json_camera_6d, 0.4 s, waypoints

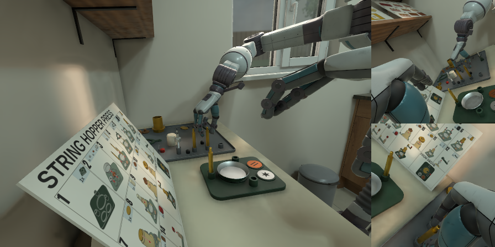R 92 34 719, 8 95 29, -88 20 -42, 15, tips 21 33 153, 23 82 155, 9 54 93. L 205 15 268, -20 76 61, 57 60 -56, 119, tips 21 14 152, 30 -130 154, 6 -130 154. Base. Camera 344, -7 -95 -30
{"right": {"position": [0.092, 0.034, 0.719], "rotation": [0.463, 0.227, -0.857, -0.883, 0.202, -0.424], "gripper": 0.015, "thumb": [0.021, 0.033, 0.153], "index": [0.023, 0.082, 0.155], "middle": [0.009, 0.054, 0.093]}, "left": {"position": [0.205, 0.015, 0.268], "rotation": [0.794, -0.235, 0.560, 0.572, 0.600, -0.559], "gripper": 0.119, "thumb": [0.021, 0.014, 0.152], "index": [0.030, -0.130, 0.154], "middle": [0.006, -0.130, 0.154]}, "base": [0.000, 0.000, 0.000]}

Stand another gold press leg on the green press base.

{"right": {"position": [0.092, 0.034, 0.719], "rotation": [0.463, 0.227, -0.857, -0.883, 0.202, -0.424], "gripper": 0.007, "thumb": [0.021, 0.037, 0.153], "index": [0.024, 0.075, 0.155], "middle": [0.009, 0.054, 0.093]}, "left": {"position": [0.205, 0.015, 0.268], "rotation": [0.794, -0.235, 0.560, 0.572, 0.600, -0.559], "gripper": 0.119, "thumb": [0.021, 0.013, 0.152], "index": [0.030, -0.130, 0.154], "middle": [0.006, -0.130, 0.154]}, "base": [0.000, 0.000, 0.000]}
